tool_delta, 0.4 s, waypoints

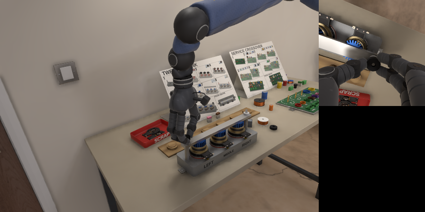R 49 385 609, 0 100 0, -67 -1 -75, 16, tips 0 -20 175, 15 19 176, -15 19 177. Base. Camera 1382, -4 40 92, 99 11 0

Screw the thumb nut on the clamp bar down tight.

R501502499501500590485t500533482i500474488m500472487 B500500500
